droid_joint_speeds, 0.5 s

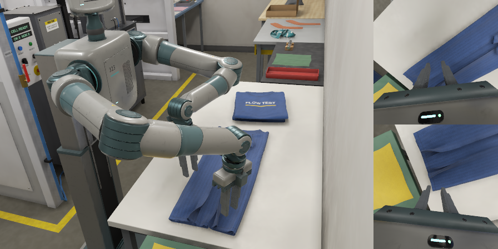R joints 97 40 -117 97 -84 69 -98, 604 -258 918, -8 1 -100, 47 88 -3, 34. L joints 78 2 -96 113 -107 90 83, 418 -100 919, 6 1 -100, 47 88 4, 36. Torso joints 772. Base. Camera 795 -1055 1687, -32 81 -49, 94 33 -7

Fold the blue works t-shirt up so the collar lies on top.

[-0.07, -0.06, -0.03, -0.07, -0.01, -0.05, -0.54, 0.73, -0.14, -0.35, -0.01, -0.43, -0.13, 0.02, 0.45, 0.72, -0.002, 0.000, 0.000, 0.000]
